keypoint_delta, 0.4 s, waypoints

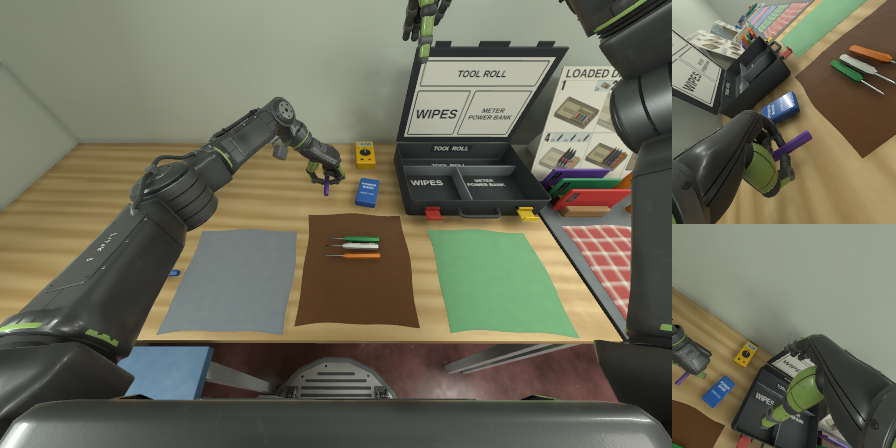R 139 133 500, 0 100 0, 0 0 100, 96, tips 15 -12 123, 21 106 124, 4 106 125, -13 107 122, -28 104 102. L -25 471 508, 3 100 0, -100 3 3, 4, tips 18 -33 106, 18 -59 108, 7 -44 64, -10 -42 58, -22 -41 52. Base. Head 0 52. Camera 504, 0 79 61, 100 0 0

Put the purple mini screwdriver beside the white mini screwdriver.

R500500500 L501499499504501500495501501t500499499i501503498m500500500r500501501l501501500 B500500500
